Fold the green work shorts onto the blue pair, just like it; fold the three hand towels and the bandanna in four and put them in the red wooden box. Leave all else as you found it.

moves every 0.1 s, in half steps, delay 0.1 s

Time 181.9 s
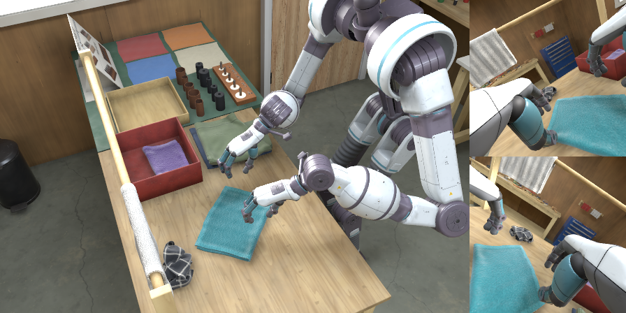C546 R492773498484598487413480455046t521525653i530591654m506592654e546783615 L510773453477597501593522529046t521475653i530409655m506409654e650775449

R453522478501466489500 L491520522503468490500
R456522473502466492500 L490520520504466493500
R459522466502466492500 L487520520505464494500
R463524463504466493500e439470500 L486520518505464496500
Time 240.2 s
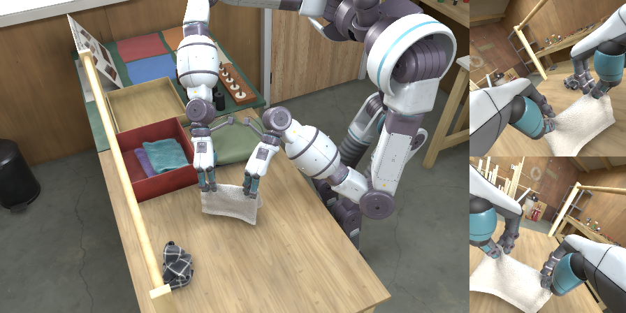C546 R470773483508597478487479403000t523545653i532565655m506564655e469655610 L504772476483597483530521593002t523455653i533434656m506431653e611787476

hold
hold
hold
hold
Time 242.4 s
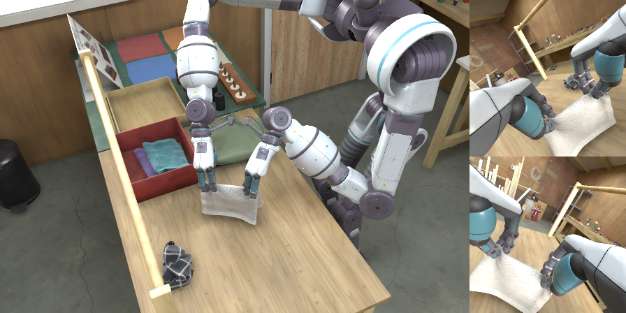C546 R470773483508597478487479403000t523545653i533565655m506564655e469655610 L504772476484597483530521593002t523455653i533434656m506431653e612787476

R499458554495518502500 L492458529495518502500e478494486
R499452567494522504500 L491454540495524502500e477494488
R500450574494524504500 L489452544494526504500e478498504
R502456575492526503500 L488458545494526504500e482500509
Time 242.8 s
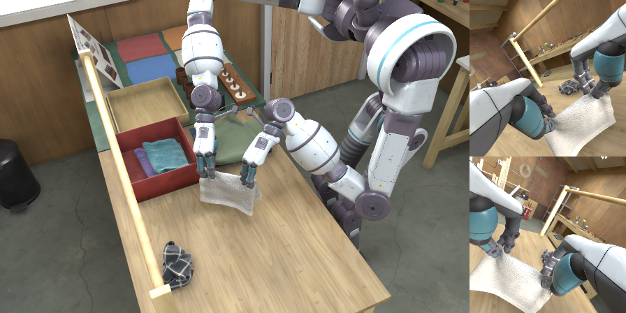C546 R470764494503597474475476406000t522545653i533565655m506565655e471656625 L502763482480596482541524588002t523455653i533434656m506431653e608786475

R503466578492528503500 L485464546492528503500
R502472580492528503500e541538613 L484470548492528503500
R501478581496528503500 L484480553497528501500
R503482582500528500500 L482482553500528500500
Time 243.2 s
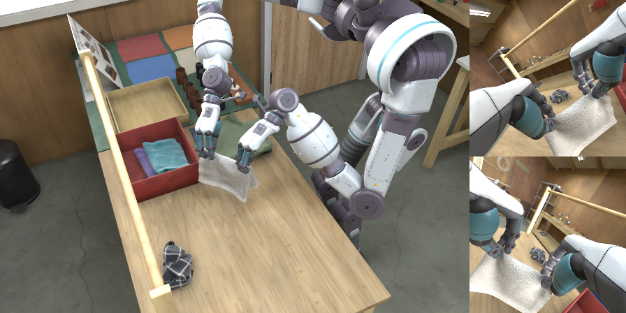C546 R470757512495595469456470415000t521545653i533565655m506565655e480663654 L499756493475595482558530576002t523455653i533434656m506432653e603786475

R502488584501526498500 L481486555503528499500
R501494586502526496500e545504575 L480490557503528499500e477498506
R498498587504526497500e546500568 L480496561504528497500e476498508
R499498585504526497500e547502567 L477498562504526497500e474498511
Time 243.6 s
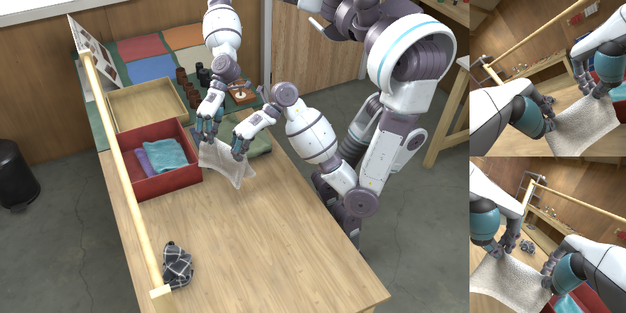C546 R470755529491595472441472425000t521545653i532565655m506565655e489665671 L494754505473596488572528563002t524455653i533434656m506432653e598785477

R499502585504524497500e551506567 L476500564504524497500e476496517
R499504585505524496500e556518569 L476502569504524497500e477498519
R496502586505524496500e563526570 L475502570504524497500e475498523
R494504587505522496500e566522568 L474502572504524497500e473498527
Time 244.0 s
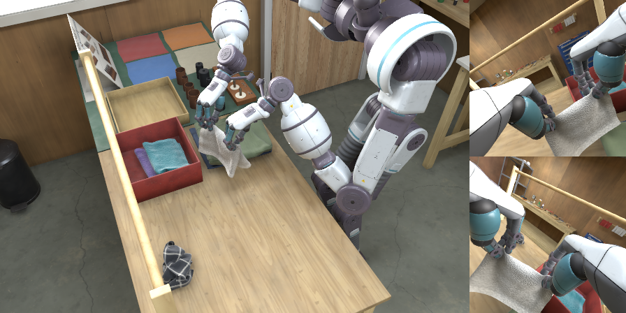C546 R469755547489596476428475435000t520545653i532564655m506565655e500668685 L489755519474596495582525551001t524455653i533434656m506432653e592785481

R491502588504518497500e566510563 L474502572505520496500e468496531
R490502585503516495500e570510561 L471502573505516496500e462494539
R486502585504516493500e572516557 L467502573505514494500e458492542
R478502583504516493500 L460500574504516493500
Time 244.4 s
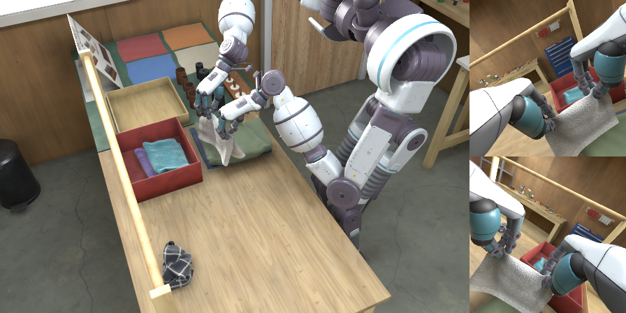C546 R467756562489597479421478443000t520545653i532564655m506566655e511670695 L484755532477597499588522542001t524455654i533434656m506433653e587784486

R467504577505516494500 L450502567504518493500
R455506565506516492500 L441506558505518494500
R439510540505512489500 L428512535507512490500e445478515
R425514515506508488500 L418514512506508488500e434468493
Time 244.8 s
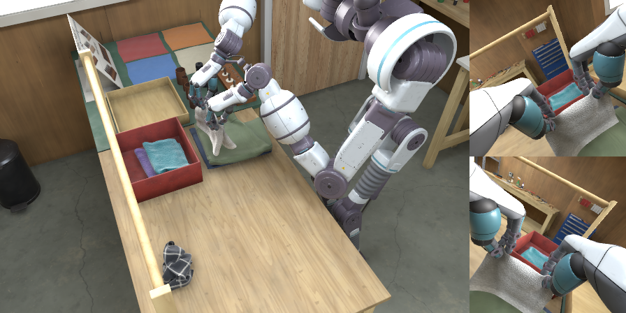C546 R458757578493598483413485452000t520545653i532564655m506566655e522672703 L472756546483598505594514531001t524455654i533434656m506433653e574780495

R417518491506504488500 L413520489506504488500e430460462
R415522477506502488500 L415524477505502489500e437460452
R420524468506502488500e424478438 L418524467505500489500e441458440
R423524465505502487500e423478431 L423526462506500488500e441452431
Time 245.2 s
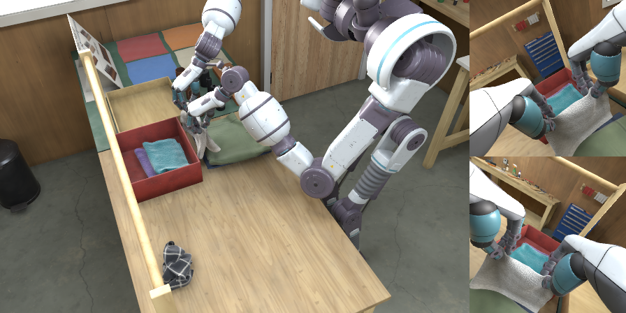C546 R442762574502599488412496453000t520545653i532564655m506566655e508668693 L455761543492599508595505530001t524455654i533434656m506433652e560772487

R426528464505502487500e427480429 L425530462508500488500e444444422
R428536465506500488500e430486426 L428538461508500488500e449442424
R437542470506500488500e437492430 L436542467507500486500e453442433
R446544479505500489500 L446544474507500486500e462456456
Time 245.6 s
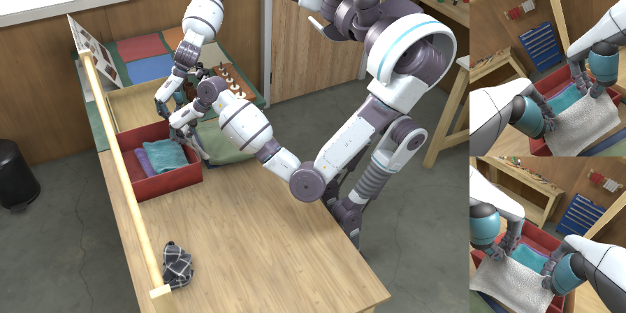C546 R428769568511599492412506453000t520545653i532564655m506565655e494665678 L442768536502599513595494530001t524455654i533434656m506433652e549760473

R462538492505500491500e467514458 L461538484505500489500e478476482
R476530499504500493500e482526477 L474530493505500494500
R490516502e495522493 L487516498
hold
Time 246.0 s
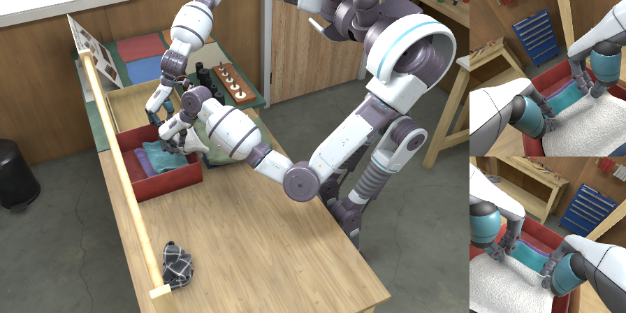C546 R423775566517598494412512454000t520545653i532564655m506565655e489668671 L436774535508598516595488529001t524455654i533434656m506433652e546756472

L501502498500500500500
hold
hold
R499500502
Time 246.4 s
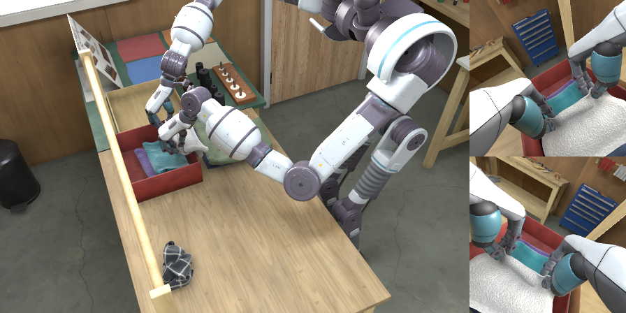C546 R423775566516598494412512454000t520545653i532564655m506565655e490668672 L436774535508598516595488529001t524455654i533434656m506433652e546756472

hold
L499500497
R500498500
hold
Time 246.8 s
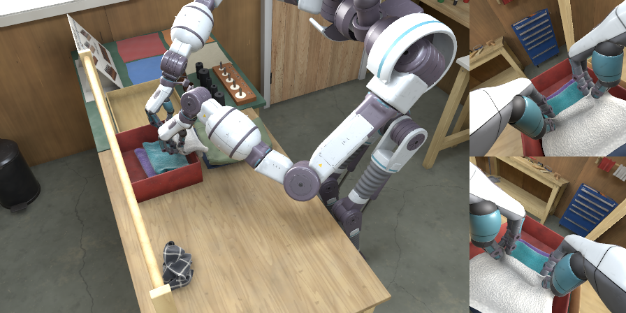C546 R423775566516598494412512454000t520545653i532564655m506565655e490668672 L436774534508598516595488529001t524455654i533434656m506433652e546757472

hold
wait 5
R494506499499500497500 L494504499501500498500
R487510495501500494500 L487510495502500496500
R478516491502502492500 L478516491501500494500
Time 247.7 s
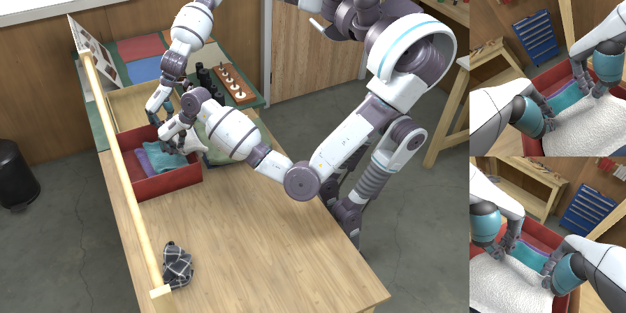C546 R422775566517598494412513454000t520545653i532564655m506565655e489668670 L435775534508598517595487530001t524455654i533434656m506433652e546756472

R473520486504502493500 L474520489502500492500
R471522487505500491500 L471520490505500491500
R471520487503500490500 L471520490505500491500
R470518489503500490500 L470518489504500493500
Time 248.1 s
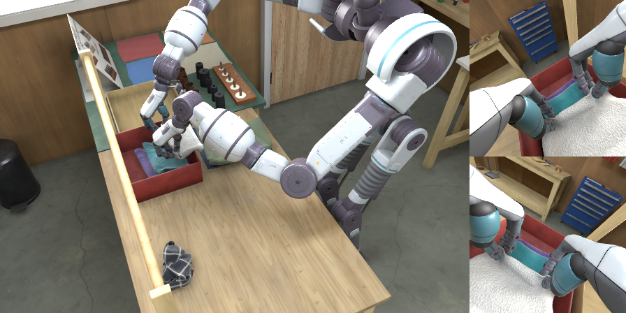C546 R417779564523597496413519455000t520545653i532564654m506565655e484670663 L430779532514597519594481529001t524455654i533434656m506433652e542754474

R471520487504500493500 L470518489504500493500
R468518488504500493500e475506456 L471518487505500491500
R471520487505500491500 L471518487505500491500
R468518488505500491500 L469518486503500490500
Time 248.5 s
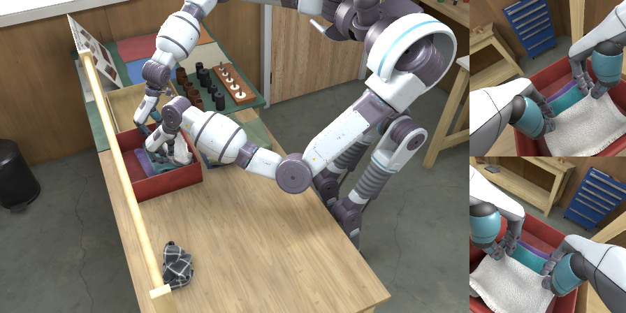C546 R411783562529596498414526455000t520545653i532563654m506565655e479672654 L425782530520596522592474529001t524455654i533434656m506433652e538751477

R469516486505500491500 L466516487502500492500
R468514488504500493500 L468514488503500495500
R470516489503502495500 L470514489502500496500
R470512489 L471512487502500496500
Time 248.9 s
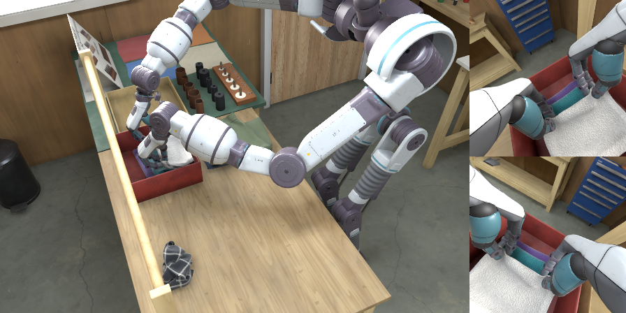C546 R405786559535594501416532456000t520545653i532563654m506565655e476676646 L418785527525594524591468528001t524455654i533434656m506433652e533746479

R472510488501500498500 L474512489t501472489
R480508492 L480508492501500498500e483478498
R486506493501500498500 L485504494e487480491
L491500495e491486491
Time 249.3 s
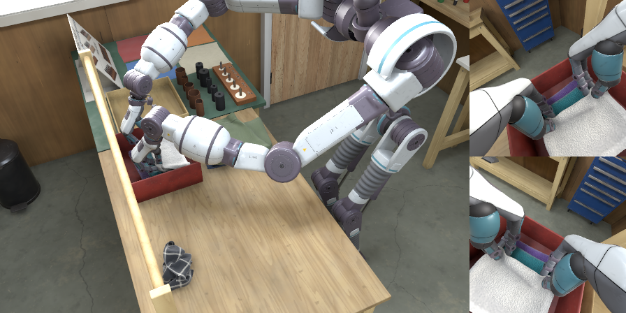C546 R400788557537593502417534456000t520545653i532563654m506565655e474679641 L413788525528593524590466528001t524455654i533434656m506433652e530741480

R498502499
hold
hold
hold
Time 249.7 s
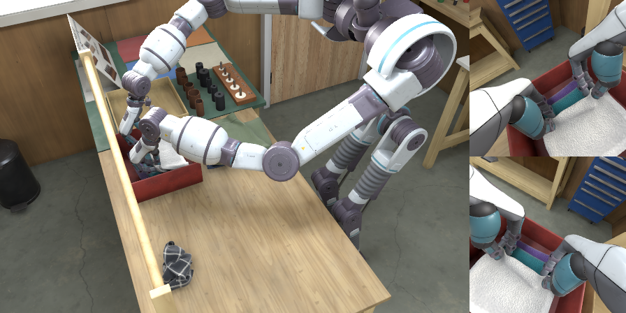C546 R400788557537593502417534457000t520545653i532563654m506565655e474679641 L413787525527593524590466528001t524455654i533434656m506433652e529741479

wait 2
R498500499t504524491i497488494m500493495 Lt500476491i496516493m500502499
Rt503508496i498502498m500504498 L498500499t499491496i498499499m499493501
R498498499t502490500i498515501m500515500 Lt498510499i498486500m499485501
R498498499t502482501i499517501m500519500 L496500498t499517500i498483500m500482502
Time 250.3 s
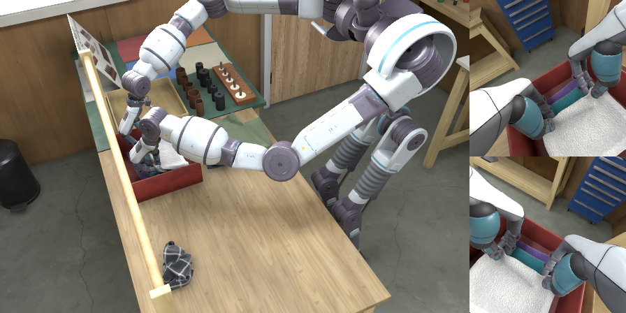C546 R400789557537593502417534457000t519546653i531566654m506567654e474679641 L413788525527593524590466528003t523455653i532433656m506430653e529741479

R496498498t502481501i499520500m500516500 Lt499519500i498484498m500485501
Rt500490500i500511499 L498498499t500510500i499490499m500494501
R498498499t500498500i500505500m500503500 L498498499t500502500
R498498499
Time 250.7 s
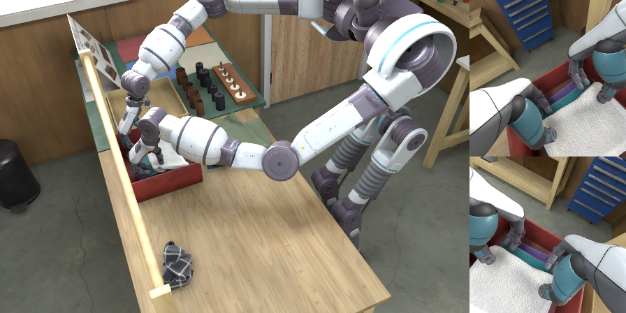C546 R399788557537593502417534457040t521528653i530588654m506588654e474679640 L412787525527593524590466528040t521473653i529413654m506412655e529740480

R496498498i500499500 L498498499
Ri500499500 L498500499501500498500e494488490
R498498499 L496498498e492484485
R496498498 Le492484485
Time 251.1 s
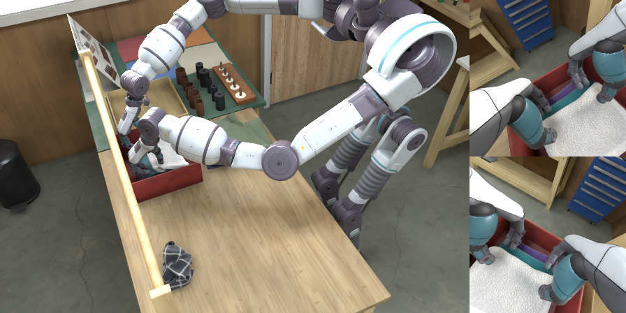C546 R399788556537593502417534457039t521529653i530587655m506588654e474679640 L412787525528593525590466527039t522472653i529412654m506413655e528739478

hold
L498500499
L498500499
hold
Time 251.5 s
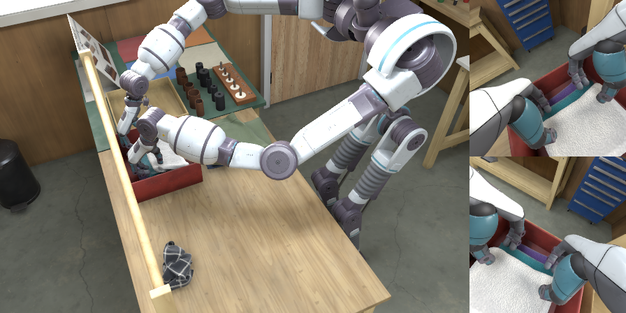C546 R398788556537593502417534457039t521529653i530587655m506588654e474679640 L411787524528593525590465527039t522472653i529412654m506413655e527737477

hold
hold
hold
R499498497
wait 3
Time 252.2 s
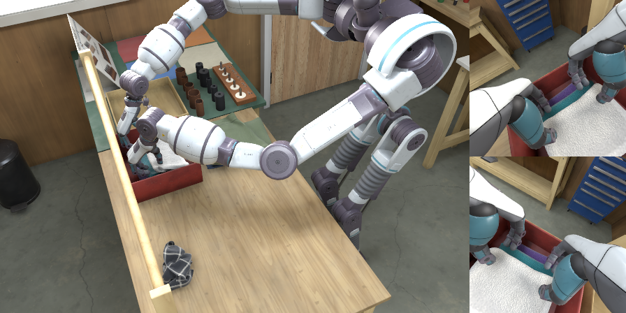C546 R398787556537593502417534457039t521529653i530587655m506588654e474679639 L411787524528593525590466527039t522472653i529412654m506413655e527737477

R498478499498498504500e501482507 L496478498497500505500
R496452500495498509500e505464521 L495452497496500512500
R498418504493500519500 L497418501493500519500
R509404509490500524500 L507402508490500524500
R520394510488500528500 L519394512488500528500
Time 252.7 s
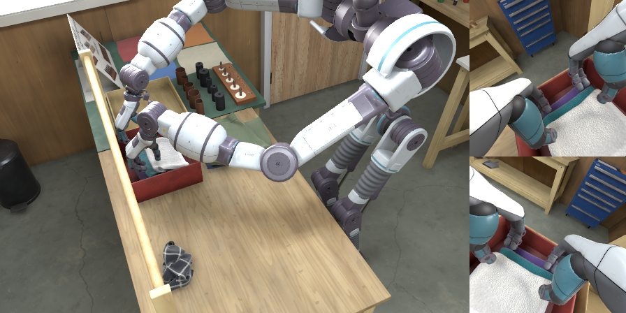C546 R397777556529596499414525455039t521529653i530587655m506588654e477670648 L410776524519596521592475529039t522472653i529412654m506413655e528737473

R527396509490500529500e539444578 L528396507488500528500e516500456
R535402498494500524500e535446563 L539406491489498521500e517496450
R541412485497500519500e527454543 L545416469490498515500e517494446
R546434472502502514500 L552438443488496510500e525500439
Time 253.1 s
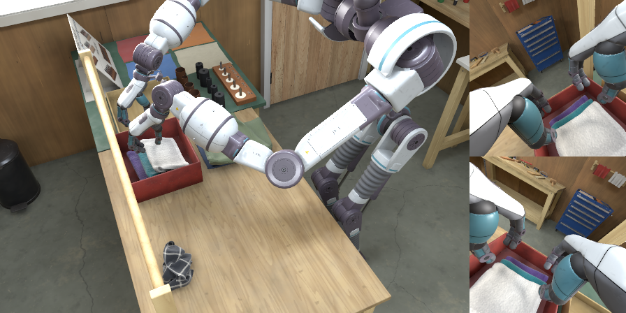C546 R402756557510599493411506454039t521529653i530587655m506588654e484660661 L416755524501599513595495531039t522472653i529412654m506413655e532737463

R547454461503502513500 L555458427487498507500e536504431
R545472456503502511500 L557478415488498505500e545508426
R543484452502502510500 L556490409491498504500e553510424
R541498451502502510500 L553504406492496503500e559512425
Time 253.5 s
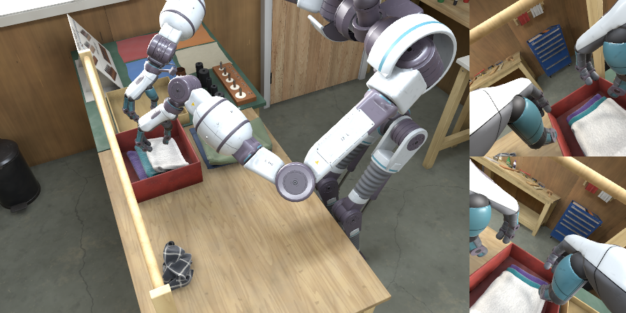C546 R411747549501600494411498455039t521529653i530587655m506588654e484656662 L427747509495600505594503533039t522472653i529412654m506413655e541739449

R539502450502502510500 L549510404492496503500e563510426
R536506451502502510500 L548516406492498503500e568510429
R536510451503502508500 L548520406494498504500e571510431
R536512451501500507500 L545522404494498504500e574508435
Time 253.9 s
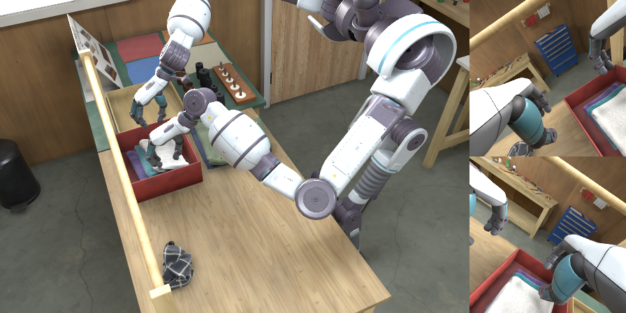C546 R419748539494600495410492457039t521529653i530587655m506588654e481658657 L437749490492600499594508534039t522472653i529412654m506413655e555741434

R535514450500498504500 L544526406e575504437
R533518454501498503500 L541530407e575502442
R531520453499496502500 L541532407500498500500e576500444
R531520453499496502500 L540534404e577498447
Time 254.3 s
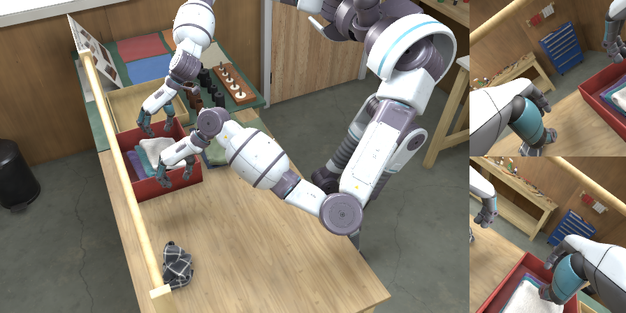C546 R426751530491599495411490456039t521529653i530587655m506588654e478660650 L446755471490599497593510535039t522472653i529412654m506413655e570742422

R531518453499496502500 L540532406501498498500e576494449
R531516453499496502500 L538534405e573490454
R528518454499496502500 L537538406e573488459
R527518456499496502500 L535540406501498498500e572488461
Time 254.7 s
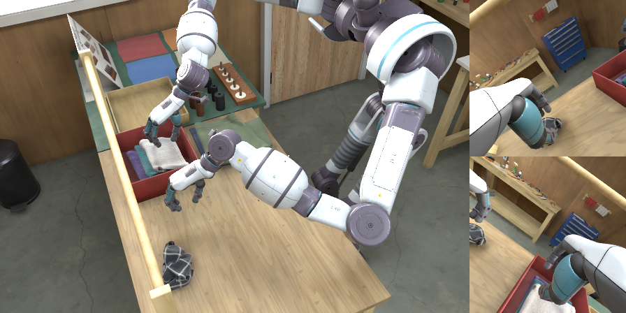C546 R432754520489599494412488453039t521529653i530587655m506588654e475662643 L454761452491600497593510536039t522472653i529412654m506413655e586740413

R529516456499496502500 L532542406e567486465
R528512458498496504500 L530544407e564486468
R527506460498494504500 L527542408500498500500e559484472
R526500466498494504500 L524544413501498498500
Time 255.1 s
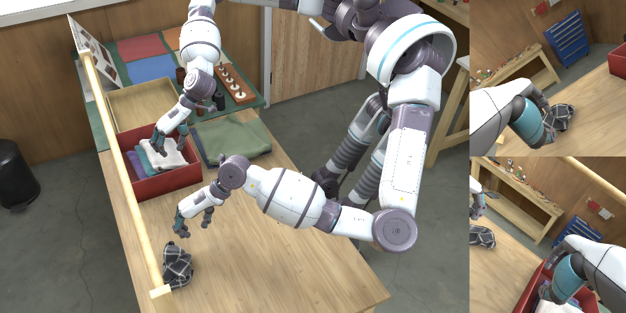C546 R437757511488599493414486451039t521529653i530587655m506588654e473665636 L461770433492600497593509537039t522472653i529412654m506413655e599737406

R523486473498494504500 L516540425501498498500
R515474488499494502500 L504532448
R507468499497494501500 L495522470
R503474504 L492508489498498499500
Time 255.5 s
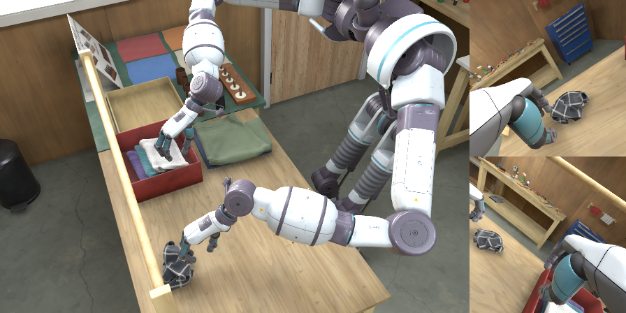C546 R441755507486599492416484448039t521529653i530587655m506588654e472664634 L464777420493600498592507538039t522472653i529412654m506413655e604736404

hold
R500500500500500500500
hold
hold
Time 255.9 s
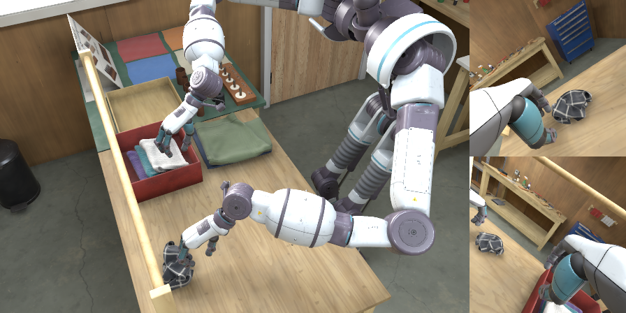C546 R442752507486599491417483447039t521529653i530587655m506588654e473663636 L463778419494600497592507538039t522472653i529412654m506413655e603736405

hold
hold
hold
hold
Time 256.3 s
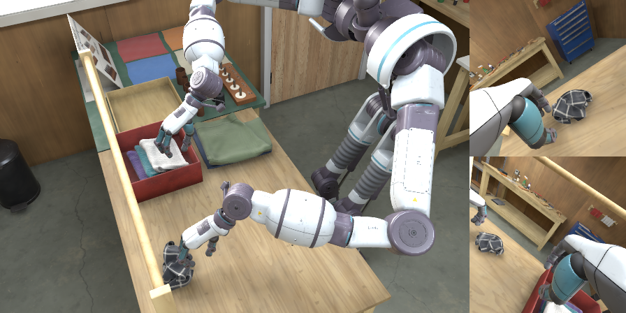C546 R442752507486599491417483447039t521529653i530587655m506588654e473663636 L463778419494600497592507538039t522472653i529412654m506413655e603736405

L500500500
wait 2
L488502496t500503500i500497500m500496500
L475506492501500498500t500504500
L462514487i500497500
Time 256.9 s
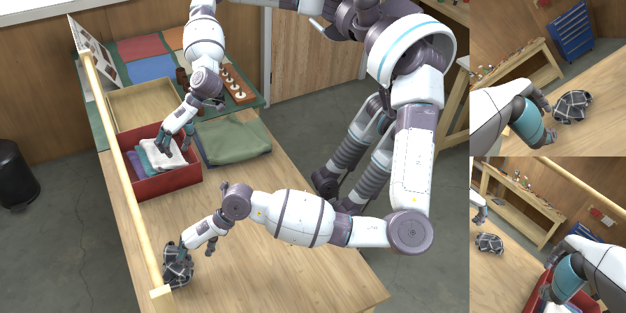C546 R442752507486599491417483447039t521529653i530587655m506588654e473663636 L462778418494600497592507538042t521473653i529411654m506410655e602736405

L455522483502500496500
L452530484502502496500
L456532484502502496500
L466538487503500495500
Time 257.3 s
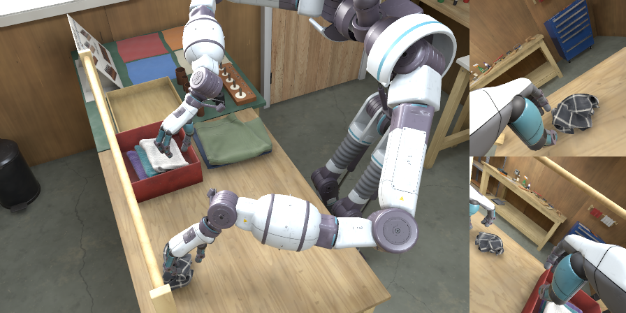C546 R442752507486599491417483447039t521529653i530587655m506588654e473663636 L452784415497600499593503538046t521475653i530409654m506409655e592738409

L472536488
L481532493502500496500
L488524496
L495512497
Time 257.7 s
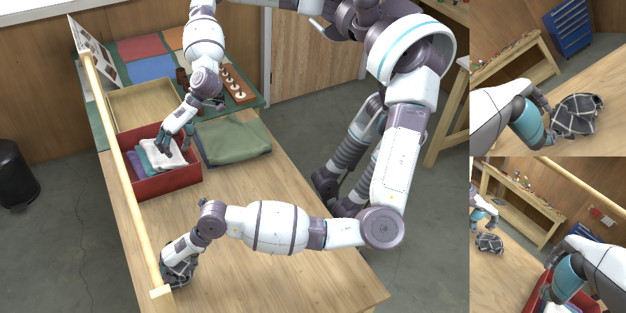C546 R442752507486599491417483447039t521529653i530587655m506588654e473663636 L448790413500600501593500538046t521475653i530409654m506409655e587739412

hold
hold
hold
hold
L500506500
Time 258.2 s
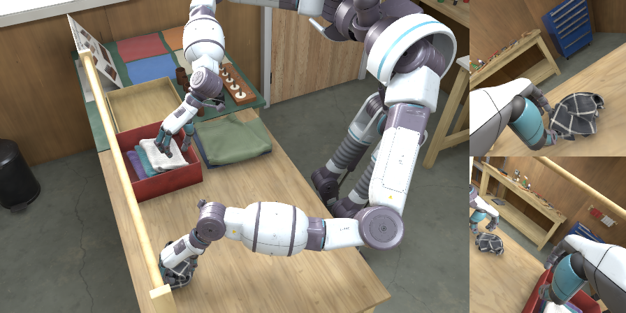C546 R442752507486599491417483447039t521529653i530587655m506588654e473663636 L448791413499600500593500538046t521475653i530409654m506409655e587740412

L500514500e498498499
L500522500
L501526498498498499500
L503528499
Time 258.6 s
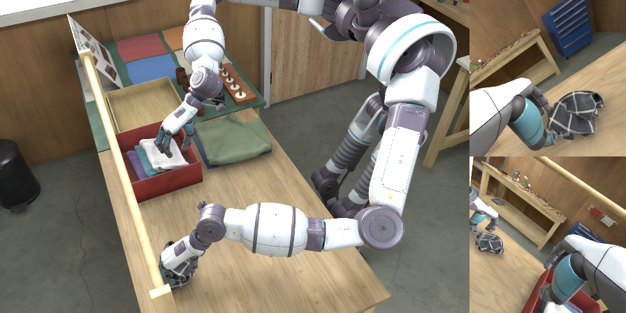C546 R442752507486599491417483447039t521529653i530587655m506588654e473663636 L448793413500600500593500538046t521475653i530409654m506409655e587740412

L503526499
L501518498
L502514501
L500508500
